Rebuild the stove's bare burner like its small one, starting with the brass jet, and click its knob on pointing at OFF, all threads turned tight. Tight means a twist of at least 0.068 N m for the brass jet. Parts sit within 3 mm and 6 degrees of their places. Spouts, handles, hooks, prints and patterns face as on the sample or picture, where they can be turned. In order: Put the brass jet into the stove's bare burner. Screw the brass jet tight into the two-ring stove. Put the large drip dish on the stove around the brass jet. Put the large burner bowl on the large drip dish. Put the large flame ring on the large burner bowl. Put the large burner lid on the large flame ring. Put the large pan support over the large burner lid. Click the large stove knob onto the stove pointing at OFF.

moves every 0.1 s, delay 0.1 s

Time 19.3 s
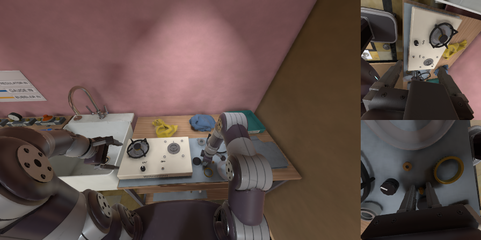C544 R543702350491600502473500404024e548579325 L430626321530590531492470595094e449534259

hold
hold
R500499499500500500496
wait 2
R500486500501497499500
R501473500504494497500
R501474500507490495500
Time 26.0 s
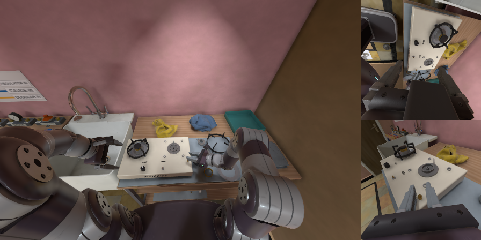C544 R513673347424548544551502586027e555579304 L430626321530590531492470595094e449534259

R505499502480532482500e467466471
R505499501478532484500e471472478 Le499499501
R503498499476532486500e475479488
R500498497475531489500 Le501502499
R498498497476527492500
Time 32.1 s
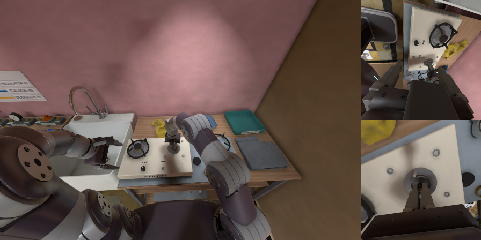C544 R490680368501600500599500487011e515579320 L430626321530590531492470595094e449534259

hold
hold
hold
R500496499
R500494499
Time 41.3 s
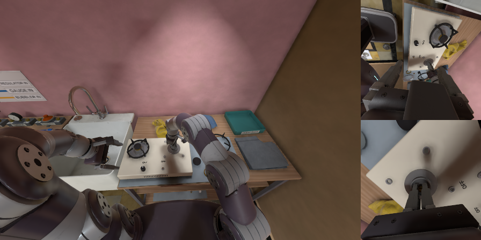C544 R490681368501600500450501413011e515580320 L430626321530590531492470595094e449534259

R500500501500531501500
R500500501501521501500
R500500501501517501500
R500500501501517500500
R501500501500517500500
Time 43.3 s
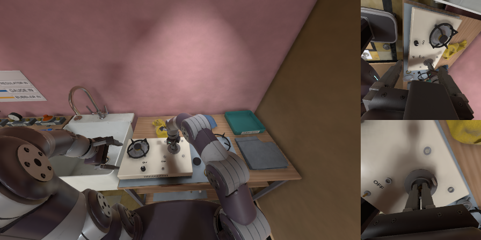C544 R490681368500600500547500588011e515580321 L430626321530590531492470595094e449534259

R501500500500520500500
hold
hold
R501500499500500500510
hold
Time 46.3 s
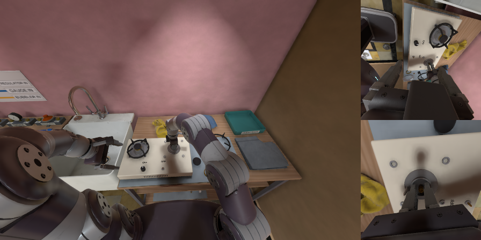C544 R490681368501600500527500404021e515580320 L430626321530590531492470595094e449534259

R501499499500441500500
R502499500500445500500
R501499500500465500500
R501499499500487500488
hold
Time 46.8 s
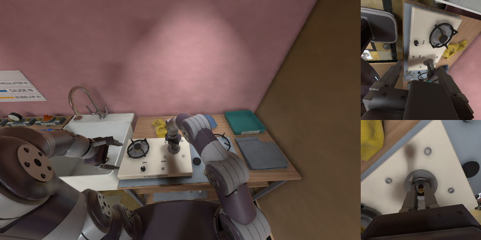C544 R490681368501600500594499466021e515580321 L430626321530590531492470595094e449534259

hold
hold
R501499499500504500500
R501499499500524500500
R501499499500546500500
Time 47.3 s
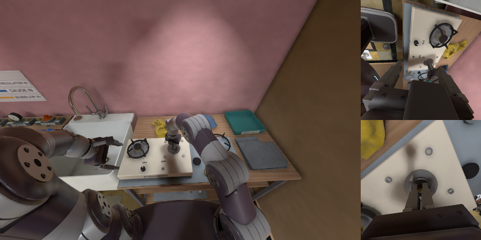C544 R490681368501600500592499461011e515580320 L430626321530590531492470595094e449534259

R500499499501557500500
R500499499501559500500
R500499499500559501500
R500499499500559501500
R500499500500559501500
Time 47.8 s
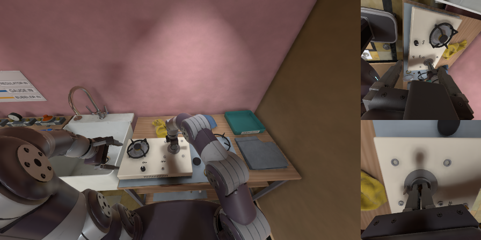C544 R490681368501600500513499401011e514580320 L430626321530590531492470595094e449534259

R500499500501559501500
R500499500501559500500
R500499500500556501500
R500499500500543501500
R500499501501528500500
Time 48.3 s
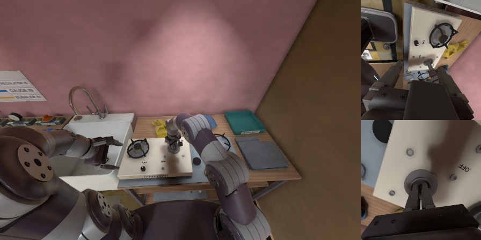C544 R490681368501600499420500440011e515580321 L430626321530590531492470595094e449534259

R500499501501521500500
R500499501501519501500
R500499501501519501500
R500499501500522500500
R500499501500535500500
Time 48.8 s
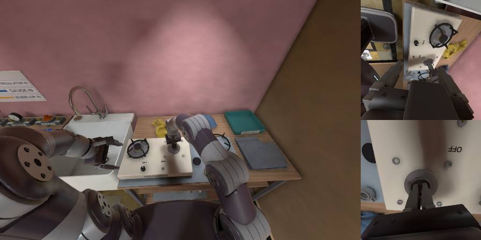C544 R490681368501600499403501476011e515580321 L430626321530590531492470595094e449534259

R501499501501550501500
R501499501502557501500
R501500501501559500500
R501500501501559500500
R501500501501559501500
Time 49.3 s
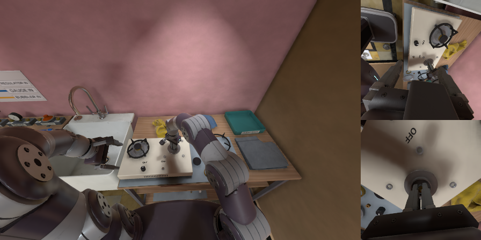C544 R490681368501600499424501565011e515580321 L430626321530590531492470595094e449534259

R501500501501559501500
R502500501501559500500
R502500500501559500500
R502500500501559501500
R502500500501559501500
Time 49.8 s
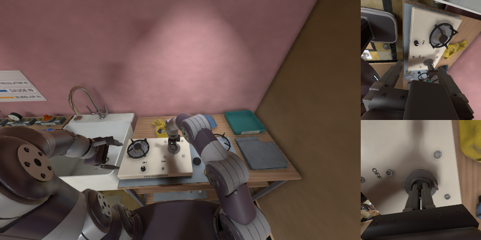C544 R490681368500600500522500598011e515580321 L430626321530590531492470595094e449534259

R502500500500555500500
R502500499500534500500
R502500499501513500500
hold
hold
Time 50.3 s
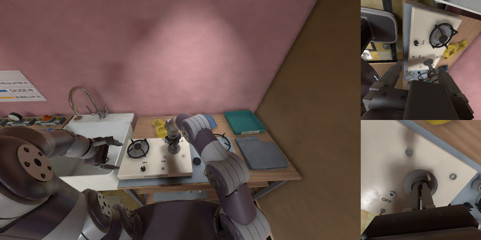C544 R490681368500600500576500565011e515580320 L430626321530590531492470595094e449534259

R502500499500499500510
hold
hold
hold
R500499499500496500500
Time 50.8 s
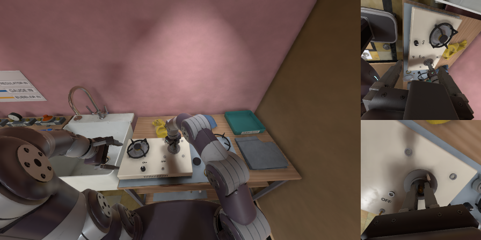C544 R490682368500600500576500565021e515580320 L430626321530590531492470595094e449534259

R500499499500476500500
R501499499500454500500
R501499500500443500500
R501499500500441500500
R501499499500441499500
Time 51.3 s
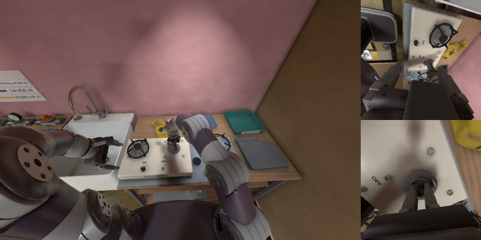C544 R490682368500600500519500598021e515580321 L430626321530590531492470595094e449534259

R501499499500441499500
R501499499500441500500
R501499499500441500500
R501499499500441500500
R500499499500441500500
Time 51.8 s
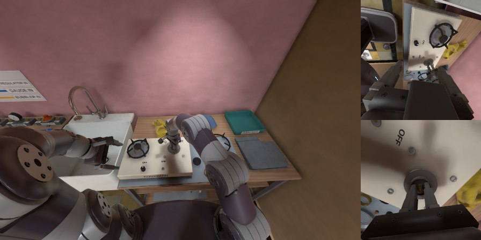C544 R490682368501600500421500562021e515580320 L430626321530590531492470595094e449534259

R501499499500442500500
R501499499500442499500
R501499499500441499500
R501499499500441500500
R501499499500441500500
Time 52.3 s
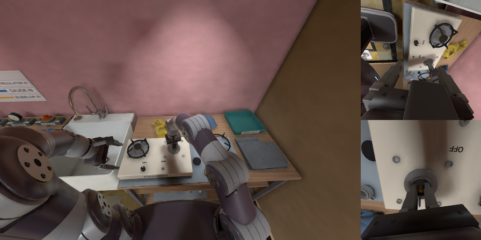C544 R490682368501600500409501459021e515580320 L430626321530590531492470595094e449534259

R501499499500441499500
R501499499500441499500
R501499499500441500500
R501499499500441500500
R501499499500441500500
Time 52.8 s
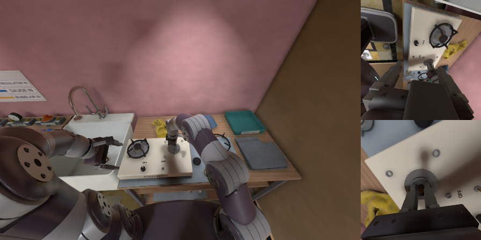C544 R490682368500600500495500400021e515580320 L430626321530590531492470595094e449534259

R500499499500441499500
R500499500500442499500
R501499499500442500500
R501499499500445500500
R501499499501465500500
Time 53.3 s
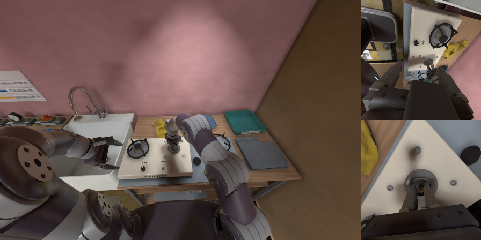C544 R490682368501600500585499448021e515580321 L430626321530590531492470595094e449534259

R501499499500487500488
R501499499500498500500
hold
hold
R501500500500504500500
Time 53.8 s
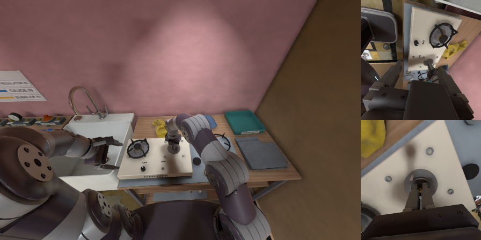C544 R490681368501600500595499467011e515580320 L430626321530590531492470595094e449534259

R501500500500524501497
R501500500501546501500
R501500500501557500500
R501500500500559500500
R501500500500559501500
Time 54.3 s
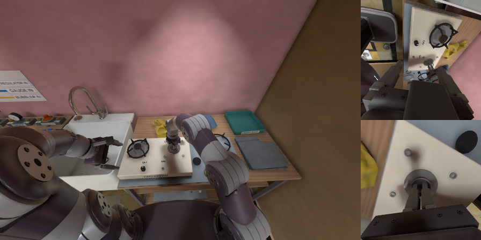C544 R490681368501600500554500416011e515580321 L430626321530590531492470595094e449534259

R500500500500559501500
R500500500500559500500
R500500500501559500500
R500500500501559501500
R501500500500559501500
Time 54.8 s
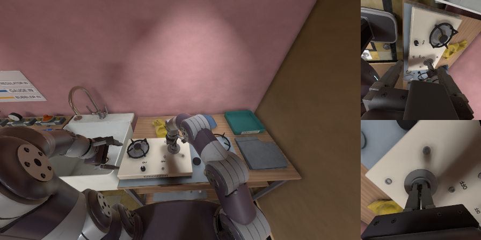C544 R490682368501600500450501413011e514580321 L430626321530590531492470595094e449534259

R501500500500559501500
R501500500501559501500
R501500500501559501500
R501500500500558501500
R501500500500558501500
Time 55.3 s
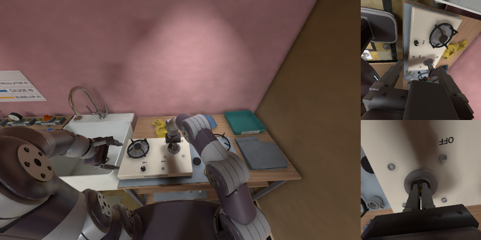C544 R490682368500600500400500505011e515580321 L430626321530590531492470595094e449534259

R501500500501556500500
R501500500501543500500
R501500500500528501500
R501500500500521501500
R501500500501520500500
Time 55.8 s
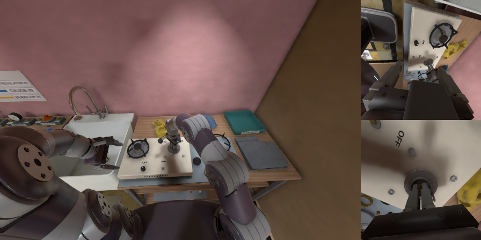C544 R490682368500600500433501574011e515580321 L430626321530590531492470595094e449534259

R501500500501519500500
R501500500500521501500
R501500500500535501500
R501500500501550500500
R501500500501557500500
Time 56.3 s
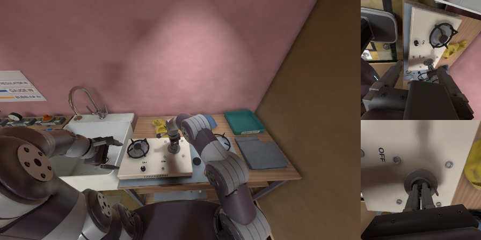C544 R490682368500600500479500598011e515580321 L430626321530590531492470595094e449534259

R501500500501559501500
R501500500500559501500
R501500500500555500500
R501500500501535500500
hold
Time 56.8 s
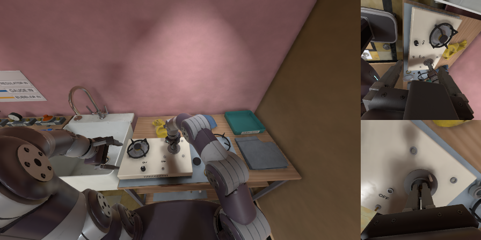C544 R490682368501600500572500569011e515580321 L430626321530590531492470595094e449534259

hold
hold
R501500500500500500510
hold
hold
hold
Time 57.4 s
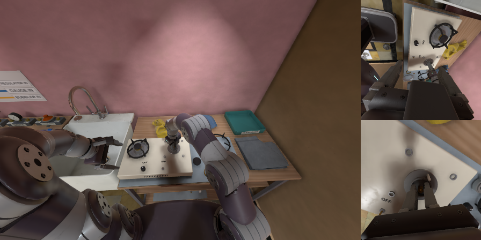C544 R490682368501600500576500565021e515580321 L430626321530590531492470595094e449534259

R501500499501487500500
R501500499500465500500
R500500499500449500500
R500499500500444500500
R501499499500443500500
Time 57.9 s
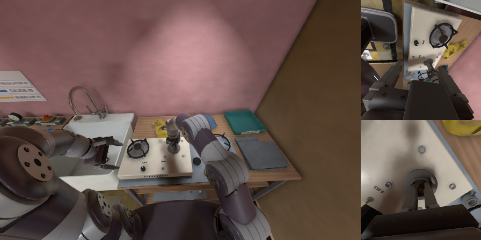C544 R490682368501600500541500591021e515580321 L430626321530590531492470595094e449534259

R501500499500443500500
R501500499500443500500
R500500499500443500500
R500500499500444500500
R500500499500444500500
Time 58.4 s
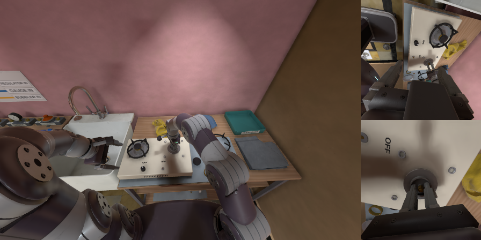C544 R490682368500600500441500581021e515580321 L430626321530590531492470595094e449534259

R500500499500443499500
R500500498499443499500
R501500498499443499500
R501500499500444500500
R500500499500444500500
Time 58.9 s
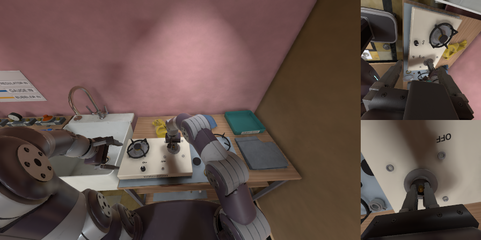C544 R490682368501600500401501489021e514580321 L430626321530590531492470595094e449534259

R501499500500443500500
R501499500500443499500
R501499499500444499500
R500500499500444500500
R500500499500443500500
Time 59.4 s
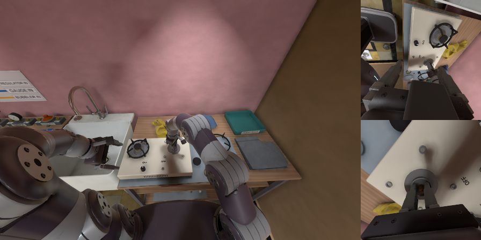C544 R490682368501600500459500409021e514580321 L430626321530590531492470595094e449534259

R501500499500455500500
R501500499500478500500
R500499500500494500489
hold
R501499499
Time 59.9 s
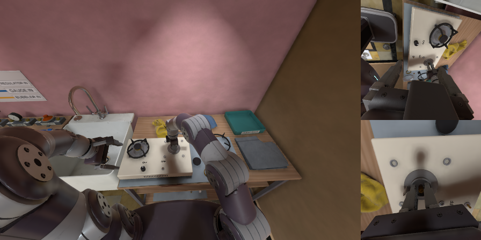C544 R490682368501600500520500402018e515580321 L430626321530590531492470595094e449534259

R501499500500501500497
hold
hold
R501499500501513500500
R501499500501535500500
R501499500501550501500
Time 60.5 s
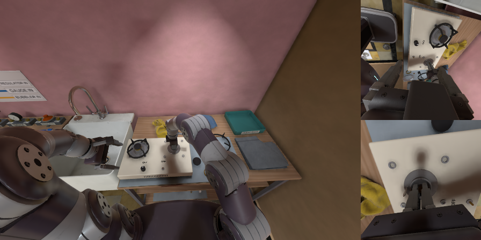C544 R490682368501600500505500400011e515580321 L430626321530590531492470595094e449534259

R501499500501555501500
R501499500500557501500
R501499500500557501500
R501499500501557500500
R501500500501557500500
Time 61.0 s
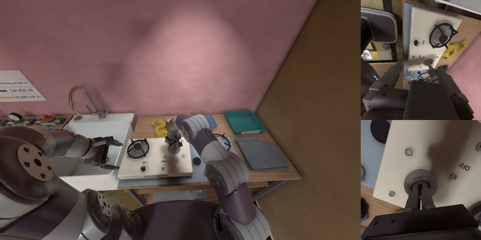C544 R490682368501600500418500443011e515580321 L430626321530590531492470595094e449534259

R501500500500556501500
R501500500500556501500
R501500500501556500500
R501500500501556500500
R501500500501544501500
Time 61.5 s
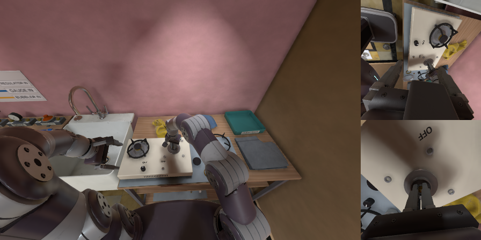C544 R490682368501600500410501543011e515581321 L430626321530590531492470595094e449534259

R501500500501522501500
hold
R501500500500500500500
hold
hold
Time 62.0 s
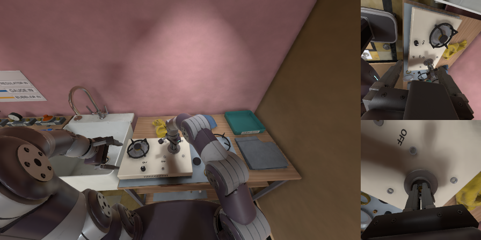C544 R490682368501600500427501568011e515581321 L430626321530590531492470595094e449534259

R501500500501508500500
R501500500501516500500
R501499500500520501500
R501499500500520501500
R501499500501520500500
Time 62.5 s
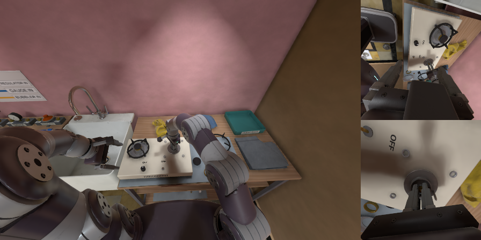C544 R490682368500600499444501583011e515580321 L430626321530590531492470595094e449534259

R501499500501521500500
R501499500500521500500
R501499500500520500500
R501499499500499500500
hold
